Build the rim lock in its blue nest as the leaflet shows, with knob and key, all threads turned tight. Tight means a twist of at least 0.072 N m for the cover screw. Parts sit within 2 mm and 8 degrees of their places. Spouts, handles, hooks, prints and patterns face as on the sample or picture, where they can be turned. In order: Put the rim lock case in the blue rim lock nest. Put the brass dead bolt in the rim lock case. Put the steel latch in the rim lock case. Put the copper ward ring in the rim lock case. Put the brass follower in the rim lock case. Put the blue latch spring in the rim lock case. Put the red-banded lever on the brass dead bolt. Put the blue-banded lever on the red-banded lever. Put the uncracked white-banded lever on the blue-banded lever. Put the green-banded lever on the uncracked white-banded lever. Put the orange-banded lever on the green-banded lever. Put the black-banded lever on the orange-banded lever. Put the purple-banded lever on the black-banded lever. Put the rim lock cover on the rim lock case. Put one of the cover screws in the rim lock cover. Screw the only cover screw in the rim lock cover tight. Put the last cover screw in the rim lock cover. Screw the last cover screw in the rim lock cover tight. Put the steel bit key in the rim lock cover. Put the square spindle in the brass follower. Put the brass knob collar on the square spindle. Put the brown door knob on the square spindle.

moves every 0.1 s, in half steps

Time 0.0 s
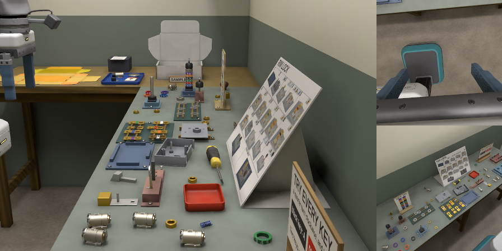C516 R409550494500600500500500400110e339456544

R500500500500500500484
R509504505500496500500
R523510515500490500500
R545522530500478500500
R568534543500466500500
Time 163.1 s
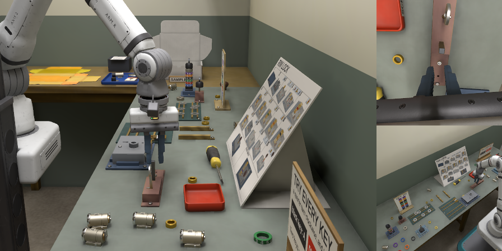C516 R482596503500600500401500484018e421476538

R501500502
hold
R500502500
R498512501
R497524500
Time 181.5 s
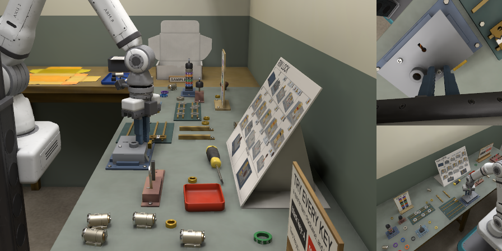C516 R470599550500600500551500586014e413466560

hold
hold
R500500500500500500500
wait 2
R500500500500550500500
R500500500500600500500
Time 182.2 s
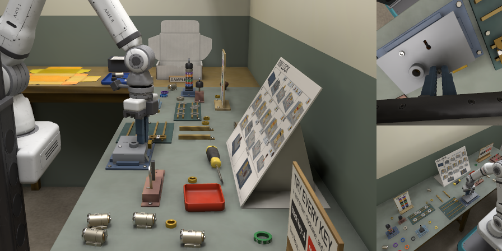C516 R469599550500600500543500590008e413466560

R500500500500622500500
R500500500500622500500
R500500500500622500500
R500500500500622500500
R500500500500622500500
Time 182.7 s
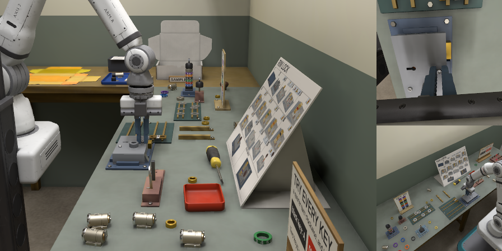C516 R470599550500600500600500503008e413466560

R500498500500622500500
R500498500500624500500
R500500500500624500500
R500498500500622500500
R500498500500622500500
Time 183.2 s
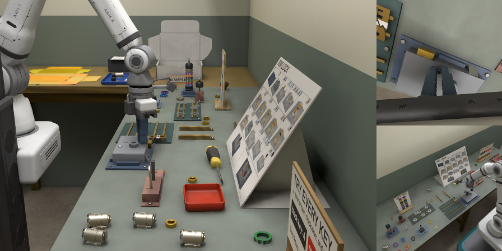C516 R470599550500600500536500407008e413466560

R500498500500622500500
R500498500500622500500
R500498500500624500500
R500498500500624500500
R500498500500622500500
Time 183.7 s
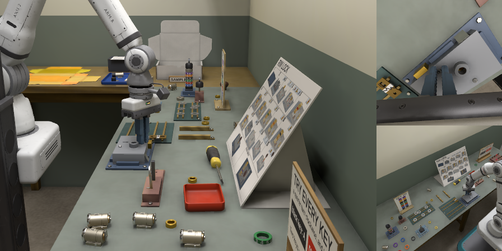C516 R470599550500600500431500428008e413467560

R500498500500622500500
R500498500500622500500
R500498500500624500500
R500498500500624500500
R500498500500622500500
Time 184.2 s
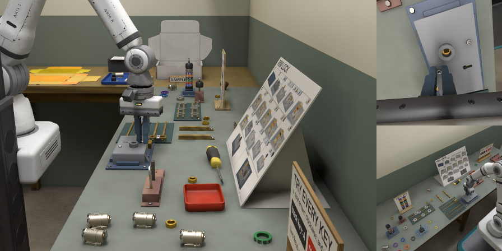C516 R470599550500600500402500520008e413466560

R500498500500622500500
R500500500500622500500
R500500500500624500500
R500500500500616500510
R500500500500572500505
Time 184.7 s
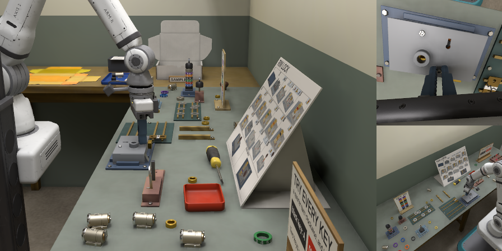C516 R470599550500600500475500597008e413466560

R500500500500528500500
hold
hold
hold
R500500500500450500500
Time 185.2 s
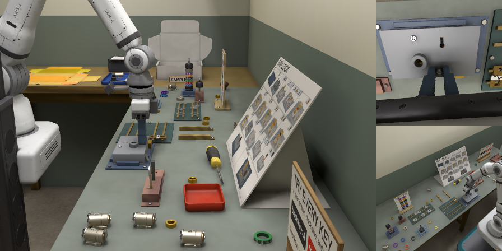C516 R470599550500600500493500600013e413466560

R500500500500400500500
R501500502500378500500
R500500500500378500500
R500500500500376500500
R500500500500376500500
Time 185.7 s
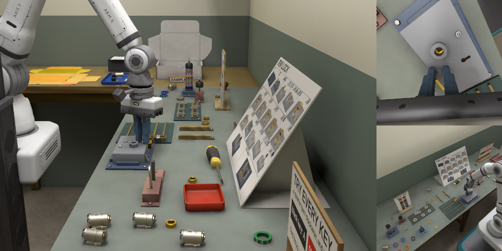C516 R470599550500600500413500549013e413466560

R500500500500378500500
R500500500500378500500
R500500500500378500500
R500500500500378500500
R500500500500376500500
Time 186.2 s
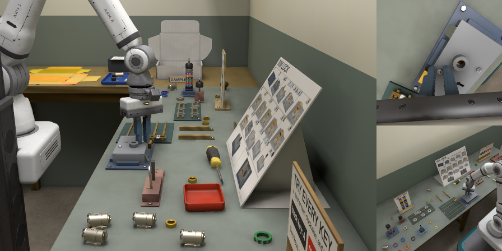C516 R470599550500600500425500434013e413466560

R500500500500376500500
R500500500500378500500
R500498500500378500500
R500498500500378500500
R500500500499378498500
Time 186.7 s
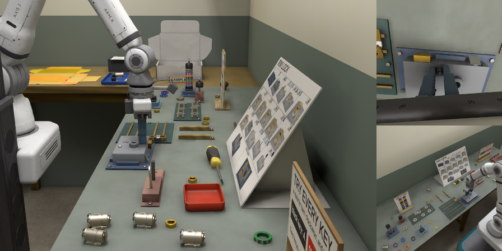C516 R470599550500600500527500404013e413466560

R500500500499376498500
R500500500500376500500
R500500500500378500500
R500500500500378500500
R500500500498378501500
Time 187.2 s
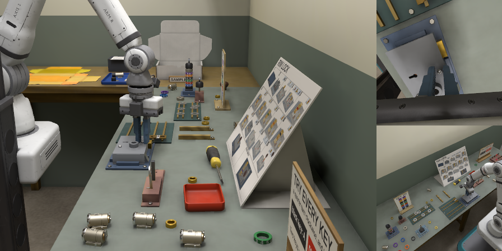C516 R469599550500600500598500482013e413466560

R500500500498378501500
R500500500500378500500
R500500500500376500500
R500500500500376500500
R500500500500386500487
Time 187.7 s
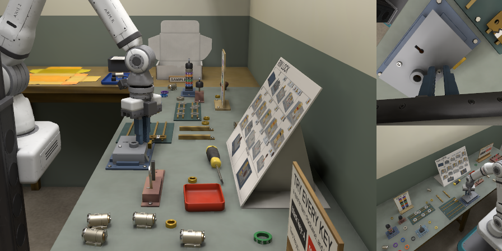C516 R470599550500600500559500581013e414467560

R498498501500428500500
R500498500500472500500
R500500500
hold
hold
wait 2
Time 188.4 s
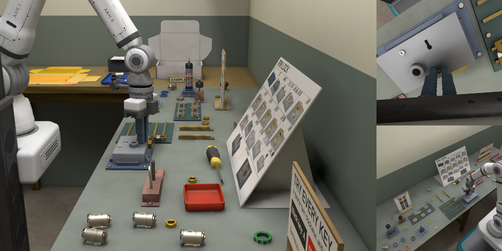C516 R469599550500600500540500592008e413466560

R500500500500550500500
R500500500500600500500
R500500500500620500500
R500500500500622500500
R500500500500622500500
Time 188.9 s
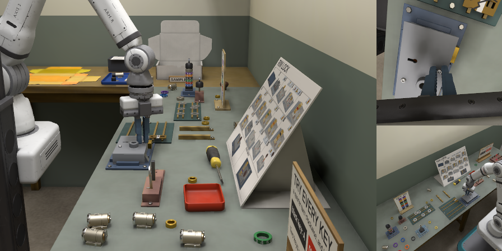C516 R469599550500600500593500536008e413466560

R500500500500622500500
R500500500500624500500
R500500500500624500500
R500500500500622500500
R500500500500622500500
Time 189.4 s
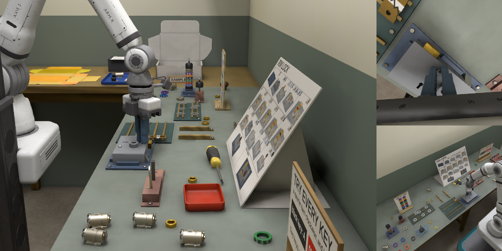C516 R470599550500600500565500424008e413466560

R500500500500622500500
R500500500500622500500
R500500500500622500500
R500500500500624500500
R498500501502624499500
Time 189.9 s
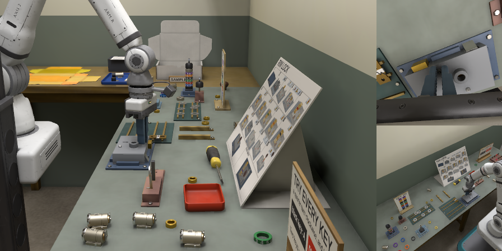C516 R470599550500600499470499405008e413466560

R498500501502622499500
R498500501500622500500
R498500501501622502500
R498500501502622499500
R500500503502624499500
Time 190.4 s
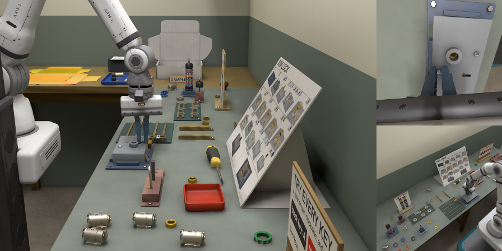C516 R470599550501600500400501497008e413466560

R501500502500624500500
R501500502501622502500
R501500502500622500500
R501500502502622499500
R501500502499624498500
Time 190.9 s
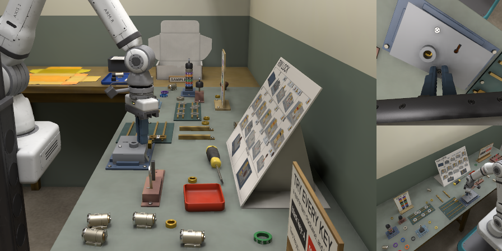C516 R469599550500600500454500589008e414467560

R501500502500616500510
R501500502500572500506
R501500502500528500500
hold
hold
hold
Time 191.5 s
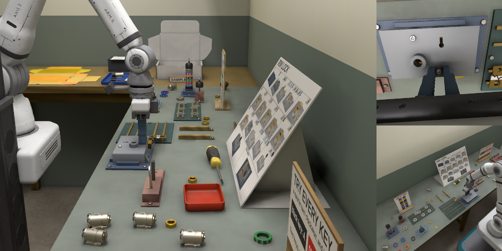C516 R470599550500600500497500600014e414467560

R500500500500450500500
R500500500500400500500
R500500500500378500500
R499500498500378500500
R499500498500378500500
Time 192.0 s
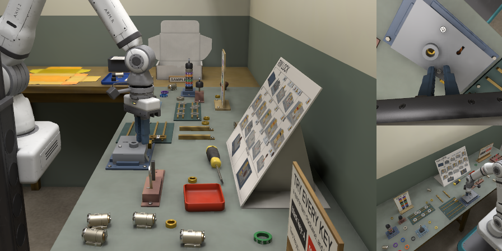C516 R470599550500600500426500567014e413466560

R500500500500376500500
R500500500500376500500
R500500500500378500500
R500500500500378500500
R500500500500378500500
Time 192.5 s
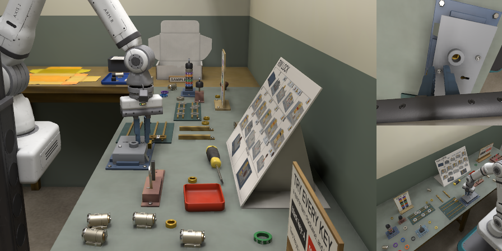C516 R469599550500600500407500462014e413466560

R500500500500378500500
R500500500500376500500
R500500500500376500500
R500500500500378500500
R502500499498378501500
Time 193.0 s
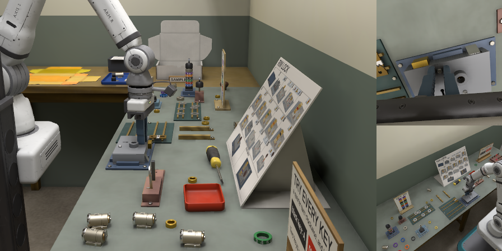C516 R469599550500600500483500402014e413466560

R502500499498378501500
R500500500500378500500
R498500501500376500500
R498500501500376500500
R500500500500378500500
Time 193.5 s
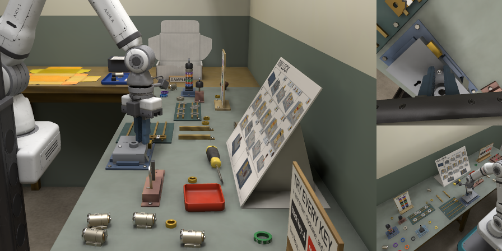C516 R470599550500600500581500442014e413466560

R500500500500378500500
R500500500500378500500
R500500500500378500500
R500500500500378500500
R500500500500376500500
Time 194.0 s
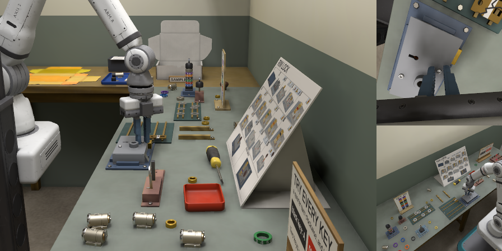C516 R470599550500600500582500557014e413467560

R500500500500384500486
R498500501500428500500
R498500501500472500500
hold
hold
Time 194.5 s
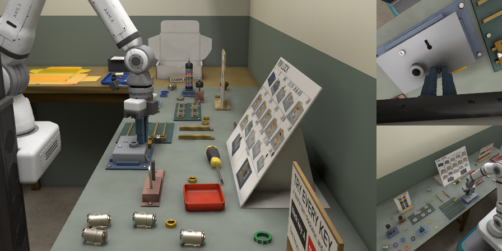C516 R469599550500600500540500592008e413466560

hold
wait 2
R500500500500550500500
R500500500500600500500
R500500500500622500500
R500500500500622500500
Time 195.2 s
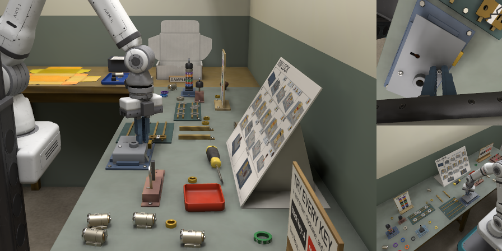C516 R469599550500600500583500555008e413466560

R500500500500622500500
R500500500500622500500
R500500500500624500500
R500500500500624500500
R500500500500622500500
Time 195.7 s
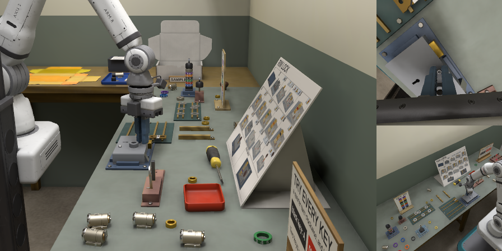C516 R470599550500600500580500440008e413466560

R500500500500622500500
R500500500500622500500
R500500500500624500500
R500500500500624500500
R500500500500622500500
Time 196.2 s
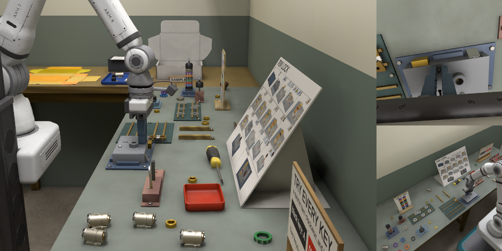C516 R470599550500600500491500400008e413466560

R500500500500622500500
R500500500500624500500
R500500500500624500500
R500500500500622500500
R501500502500622500500
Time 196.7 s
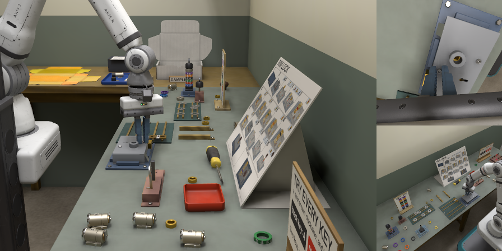C516 R469599550500600500403500474009e414467560

R501500502500624500500
R500500500499624498500
R500500500499622498500
R500500500502622499500
R500500500502624499500
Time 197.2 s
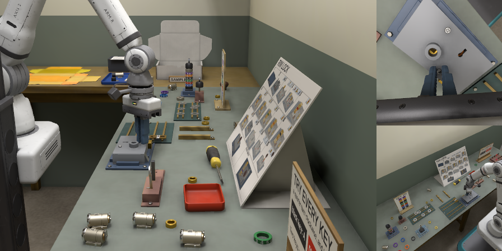C516 R470599550500600500427500568009e413466560

R500500500500624500500
R500500500500614500510
R500500500500574500505
hold
hold
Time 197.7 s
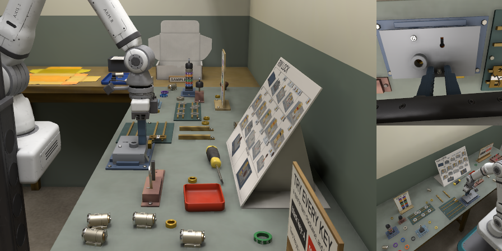C516 R470599550500600500496500600014e413466560

hold
hold
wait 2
R500484500
R502466496500498500500
R504452471500482500500
